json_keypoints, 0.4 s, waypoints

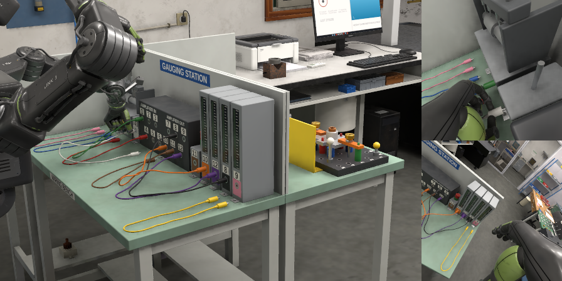R 302 -166 440, 0 0 -100, 100 0 0, 96, tips 15 -12 123, 21 106 124, 4 106 125, -13 107 122, -28 104 102. L 612 486 36, 30 -16 -94, 5 -98 19, 2, tips 15 -34 106, 20 -57 109, 6 -45 62, -10 -43 56, -22 -42 51. Base. Camera -256 -1504 710, 49 81 -31, 85 -53 -3
{"right": {"points": [301.6, -165.6, 560.5, 243.5, -165.7, 440.5, 359.5, -165.8, 440.4], "thumb": [15.0, -12.0, 123.1], "index": [21.1, 105.6, 124.2], "middle": [4.0, 106.3, 125.3], "ring": [-12.5, 106.7, 121.6], "little": [-28.1, 104.4, 102.2]}, "left": {"points": [576.6, 505.7, 149.3, 612.8, 475.1, 38.5, 611.8, 496.8, 34.4], "thumb": [15.2, -34.2, 106.2], "index": [19.6, -57.3, 108.7], "middle": [6.4, -45.2, 62.0], "ring": [-10.1, -43.2, 55.7], "little": [-21.9, -41.7, 51.0]}, "base": [0.0, 0.0, 0.000]}

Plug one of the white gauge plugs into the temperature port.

{"right": {"points": [301.8, -165.9, 560.4, 243.7, -165.8, 440.5, 359.7, -165.8, 440.3]}, "left": {"points": [580.5, 504.1, 149.5, 616.8, 474.6, 38.5, 616.0, 494.2, 34.8], "thumb": [17.2, -43.2, 102.2], "index": [20.6, -47.3, 102.7], "middle": [6.5, -45.2, 63.0], "ring": [-10.3, -43.5, 55.5], "little": [-21.5, -41.7, 51.0]}, "base": [0.0, 0.1, 0.000]}
